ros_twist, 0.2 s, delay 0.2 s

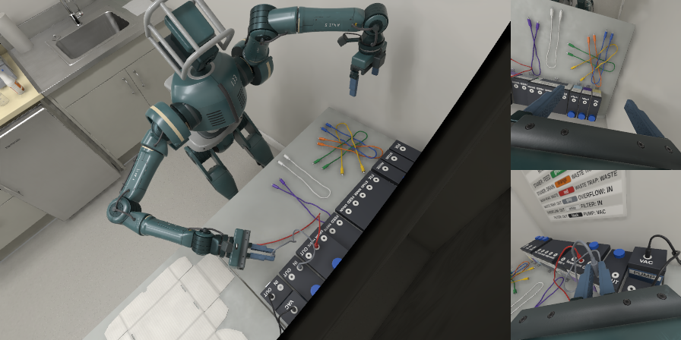R 588 -274 191, 76 57 -30, 59 -81 -3, 11. L 478 323 372, 0 0 -100, 0 100 0, 110. Base. Camera 842 -365 1039, -50 27 -82, 69 70 -19

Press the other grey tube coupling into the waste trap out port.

right_twist: {linear: {x: 0.070, y: 0.077, z: -0.085}, angular: {x: 0.00, y: 0.00, z: 0.00}}
right_gripper: {position: 0.000}
left_twist: {linear: {x: 0.000, y: 0.000, z: 0.000}, angular: {x: 0.00, y: 0.00, z: 0.00}}
left_gripper: {position: 0.110}
cmd_vel: {linear: {x: 0.000, y: 0.000}, angular: {z: 0.00}}
